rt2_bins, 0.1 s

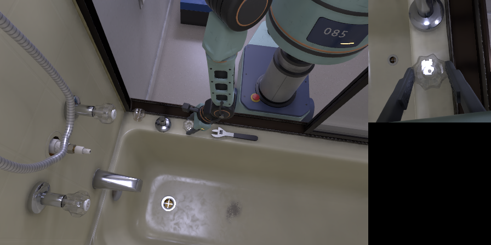R 329 -383 411, 4 -47 -88, -100 -10 1, 48. Camera 730 -337 1373, -40 -6 -92, -15 99 0

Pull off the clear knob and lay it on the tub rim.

0 128 128 130 129 128 128 69
